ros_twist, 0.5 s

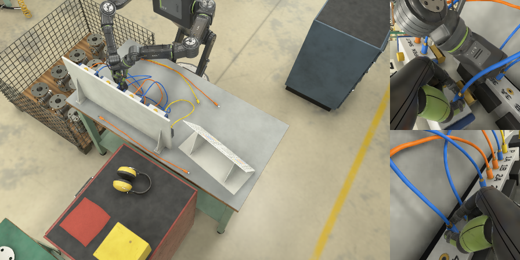R 644 -27 860, 53 -23 -82, 1 97 -26, 3, tips 16 34 124, 16 59 126, 7 45 63, -10 43 56, -22 42 51. L 646 28 1023, 59 20 -78, 2 97 26, 2, tips 16 -36 124, 16 -60 125, 7 -45 63, -10 -43 56, -22 -42 51. Base. Camera 1389 955 2550, -42 -24 -88, -54 84 3

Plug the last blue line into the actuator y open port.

right_twist: {linear: {x: 0.001, y: -0.001, z: 0.000}, angular: {x: 0.00, y: 0.00, z: 0.00}}
right_gripper: {position: 0.000}
right_thumb: {thumb_x: 0.001, thumb_y: 0.027, thumb_z: -0.014}
right_index: {index_x: 0.004, index_y: -0.026, index_z: -0.014}
right_middle: {middle_x: 0.000, middle_y: 0.000, middle_z: 0.000}
right_ring: {ring_x: 0.000, ring_y: 0.000, ring_z: 0.000}
right_little: {little_x: 0.000, little_y: 0.000, little_z: 0.000}
left_twist: {linear: {x: 0.000, y: 0.000, z: 0.000}, angular: {x: 0.00, y: 0.00, z: 0.00}}
left_gripper: {position: 0.000}
left_thumb: {thumb_x: 0.004, thumb_y: -0.028, thumb_z: -0.016}
left_index: {index_x: 0.005, index_y: 0.026, index_z: -0.015}
left_middle: {middle_x: 0.000, middle_y: 0.000, middle_z: 0.000}
left_ring: {ring_x: 0.000, ring_y: 0.000, ring_z: 0.000}
left_little: {little_x: 0.000, little_y: 0.000, little_z: 0.000}
cmd_vel: {linear: {x: 0.000, y: 0.000}, angular: {z: 0.000}}
